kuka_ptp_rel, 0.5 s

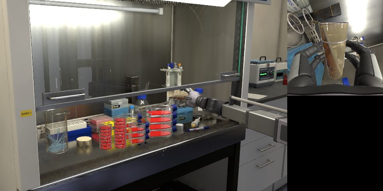R joints 15 142 148 107 -17 -92, 1040 -190 965, 100 2 9, -8 -25 96, 48, tips 18 -33 146, 18 31 146, -18 30 146, -18 -32 146. Torso joints 614. Camera -147 1070 1296, 75 -63 -19, -64 -77 1

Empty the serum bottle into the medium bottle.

PTP_REL {A1 0.04, A2 0.2, A3 0.1, A4 0.14, A5 -0.21, A6 -1.93}
GRIP(33.2)
SET_torso({t1 -1.1})
